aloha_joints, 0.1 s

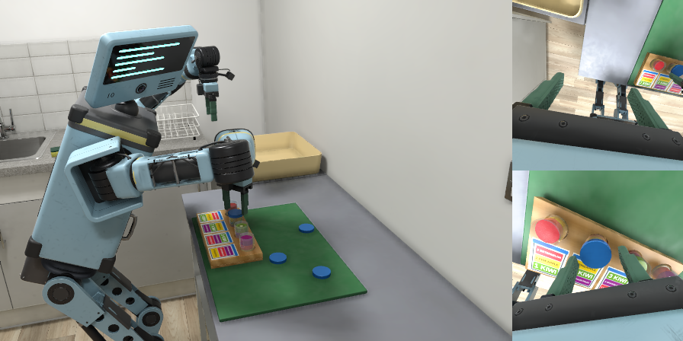R joints 129 33 -104 120 97 -79 47, 407 -112 93, 0 0 -100, 61 -79 0, 63. L joints 145 47 -82 111 -60 109 -110, 398 216 327, 0 0 -100, 0 -100 0, 100. Torso joints 414. Base. Camera 170 -1415 717, 22 91 -35, 97 -25 -4
[2.533, 0.823, -1.436, 1.932, -1.041, 1.900, -1.917, 0.91, 2.259, 0.580, -1.820, 2.094, 1.686, -1.372, 0.825, 0.57, 0.414, 0.000, 0.000, 0.000]

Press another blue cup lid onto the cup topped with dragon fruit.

[2.532, 0.821, -1.437, 1.931, -1.042, 1.899, -1.916, 0.91, 2.273, 0.672, -1.811, 2.072, 1.705, -1.407, 0.711, 0.57, 0.414, 0.000, 0.000, 0.000]
